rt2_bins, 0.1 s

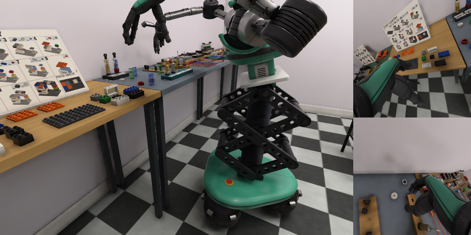R 641 -291 916, -1 0 -100, 53 -85 0, 39, tips 15 20 125, 24 74 125, 6 74 126, -10 41 66, -22 39 60. L 361 432 1021, -1 -1 -100, -98 -19 1, 96, tips 15 12 123, 21 -106 124, 4 -106 125, -13 -107 122, -28 -104 102. Base. Camera 90 1010 1042, 28 -87 -41, -95 -30 -3

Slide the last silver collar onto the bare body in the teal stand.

0 139 114 120 128 128 128 152 128 128 128 128 128 128 128 128 128 128 128 128 128 128 128 128 128 128 128 128 128 0 128 128 128 128 128 128 128 128 128 128 128 128 128 128 128 128 128 128
